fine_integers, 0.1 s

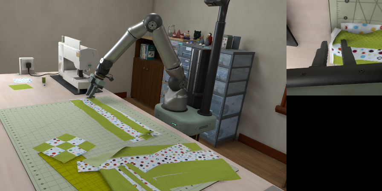R 466 -307 27, 39 -17 -91, -7 98 -21, 25. Camera 1086 1019 497, -59 -75 -29, -80 59 10
46556,-30690,2709,-1501,27352,-2718,2475

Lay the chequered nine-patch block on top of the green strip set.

46710,-30462,3511,-1481,27378,-2601,2475
